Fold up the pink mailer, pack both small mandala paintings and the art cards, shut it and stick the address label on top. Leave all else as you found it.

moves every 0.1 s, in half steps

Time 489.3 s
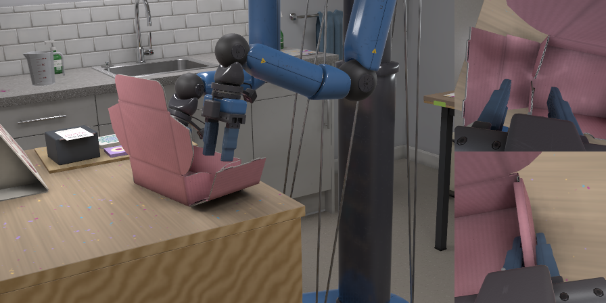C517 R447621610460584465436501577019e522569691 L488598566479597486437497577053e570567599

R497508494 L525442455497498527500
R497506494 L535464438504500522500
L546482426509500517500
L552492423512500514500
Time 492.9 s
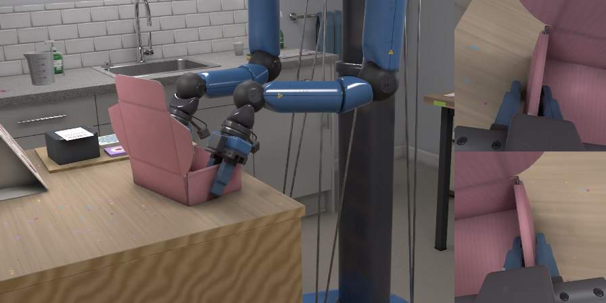C517 R447620609458583464436501577018e523569691 L482620566457583465436500577028e585569605

hold
L501512496
hold
L501510496499502501482
L503500497
L503492497
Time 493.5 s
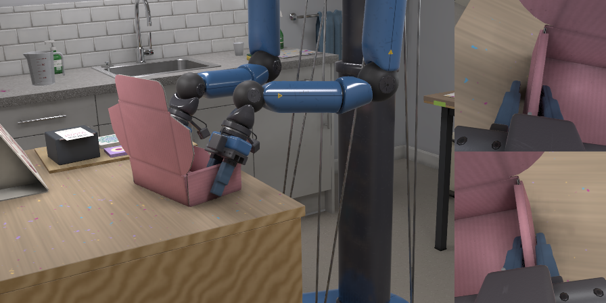C517 R447620609458583464436501577018e523569691 L482620567457584466437500577028e585569605

L504494496
L503498494
hold
L501502496
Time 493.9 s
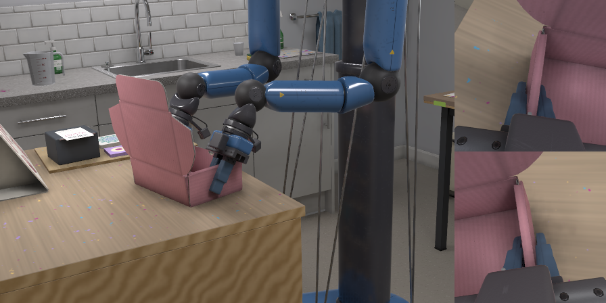C517 R447620609458583464436501577019e523569691 L483619566456583465437499578013e586569605

L501508496
L501518496500500500500
L500526497
L500530497
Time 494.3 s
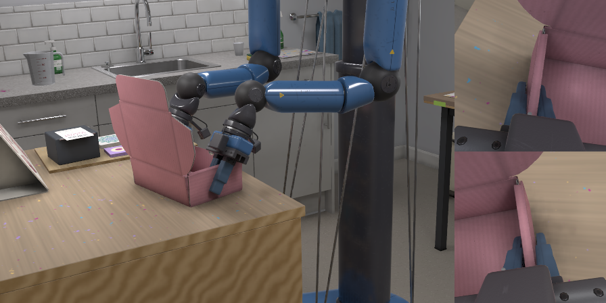C517 R447620609458583464436501577018e523569691 L483619566456583464437500577014e586569605

L500536497
L500538497500500500510
L500538497500500500504
L501538496
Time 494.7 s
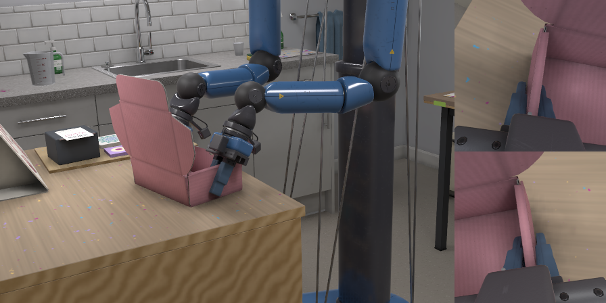C517 R447620609458583464436501577018e523569691 L483620566457583465436500577014e585569605

hold
L500538494
hold
L498536493
